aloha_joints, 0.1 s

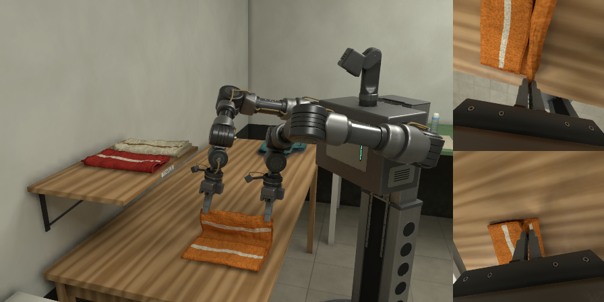R joints 104 20 -118 92 -63 -1 25, 610 -188 113, 24 -2 -97, -67 -73 -15, 4. L joints 107 -10 -112 104 -69 4 158, 437 -30 113, 15 6 -99, -69 -71 -15, 4. Torso joints 713. Base. Camera 1071 1050 765, -39 -87 -31, -91 41 -2
[1.868, -0.182, -1.947, 1.812, -1.202, 0.067, 2.758, 0.04, 1.823, 0.357, -2.067, 1.613, -1.098, -0.019, 0.437, 0.04, 0.713, 0.000, 0.000, 0.000]

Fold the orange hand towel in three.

[1.871, -0.153, -1.958, 1.807, -1.203, 0.066, 2.724, 0.00, 1.815, 0.330, -2.059, 1.562, -1.087, -0.008, 0.422, 0.01, 0.713, 0.000, 0.000, 0.000]
